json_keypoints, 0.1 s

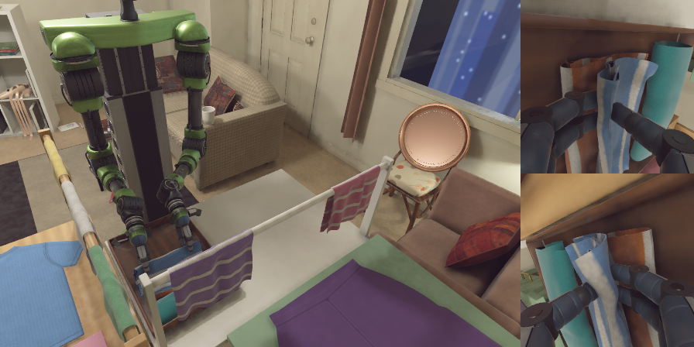R 577 -260 51, 64 -11 -76, -75 16 -65, 2, tips 0 -9 143, 12 10 145, -12 10 145. L 577 -98 51, 64 -8 -76, 76 -5 65, 3, tips 0 10 143, 12 -11 145, -12 -10 145. Base. Camera 1355 -412 1004, -63 51 -59, 60 80 5
{"right": {"points": [499.9, -247.3, 142.0, 584.6, -262.0, 57.6, 568.5, -258.5, 43.6], "thumb": [0.0, -8.7, 142.6], "index": [11.5, 9.8, 144.8], "middle": [-11.5, 10.2, 144.7]}, "left": {"points": [500.1, -88.0, 142.3, 585.7, -98.5, 58.1, 568.4, -97.4, 43.4], "thumb": [0.0, 9.5, 142.9], "index": [11.5, -10.6, 144.8], "middle": [-11.5, -10.0, 144.6]}, "base": [0.0, 0.0, 0.000]}

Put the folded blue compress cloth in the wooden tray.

{"right": {"points": [500.4, -247.2, 142.7, 594.5, -263.9, 66.4, 559.7, -256.4, 36.1], "thumb": [0.0, -23.7, 145.6], "index": [11.5, 21.8, 146.8], "middle": [-11.5, 21.2, 146.7]}, "left": {"points": [500.0, -87.9, 143.5, 594.7, -99.0, 67.0, 559.3, -96.9, 37.0], "thumb": [0.0, 23.5, 145.9], "index": [11.5, -21.6, 146.8], "middle": [-11.5, -22.0, 146.6]}, "base": [-0.1, 0.0, 0.000]}
